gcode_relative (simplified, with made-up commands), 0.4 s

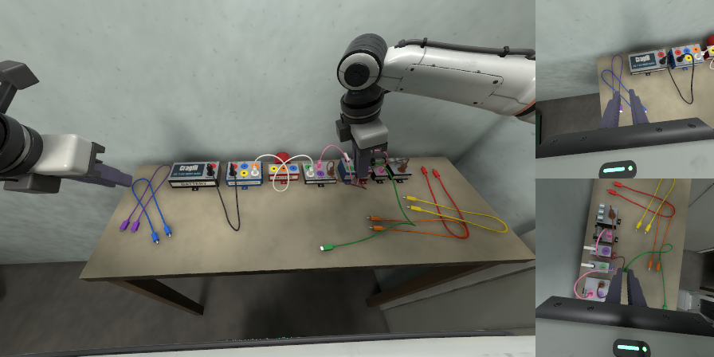R 468 -248 982, -1 -34 -94, -100 0 1, 12. L 411 291 1035, 46 0 -89, 0 -100 -1, 21. Base. Head -2 50. Camera 147 -3 1339, 65 -3 -76, -4 -100 0

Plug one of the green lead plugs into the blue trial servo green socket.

T1 G91 G1 X29.9 Y-11.8 Z-20.2 A-3.4 B0.1 C-0.2 S0.0
